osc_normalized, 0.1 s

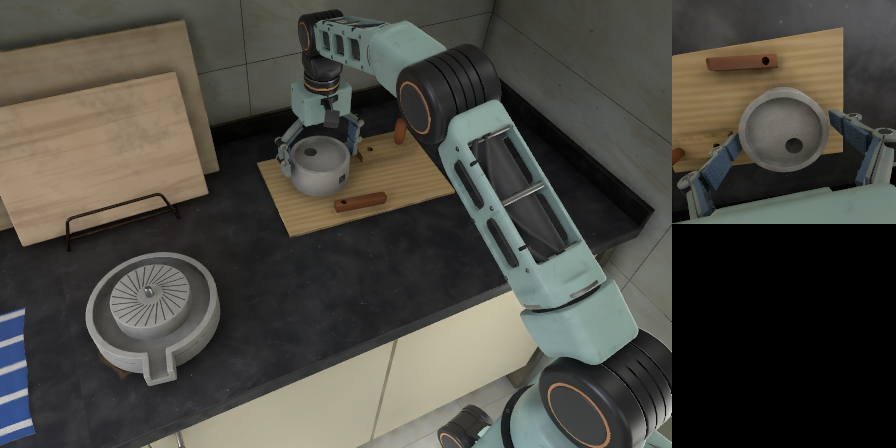R 663 -157 49, -1 0 -100, 23 97 0, 135. Base. Camera 58 394 771, 47 -47 -74, -68 -74 4

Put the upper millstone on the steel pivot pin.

[0.000, 0.001, -0.004, 0.000, 0.000, 0.000, -0.55, 0.000, 0.000, 0.000]
